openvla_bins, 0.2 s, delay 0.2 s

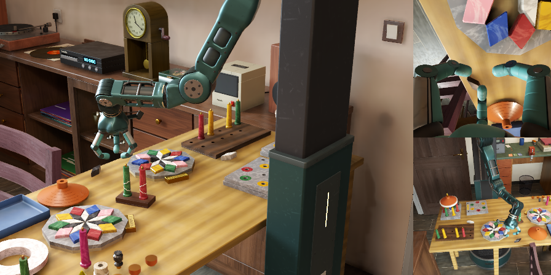R -281 60 1826, 1 93 37, 6 37 -93, 40, tips 0 -28 137, 25 14 137, -24 14 136. Base. Camera 1615, 0 -93 -37

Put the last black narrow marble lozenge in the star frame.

113 136 127 127 113 122 69 128 128 128 128 128 128 128 128 128 128 128 128
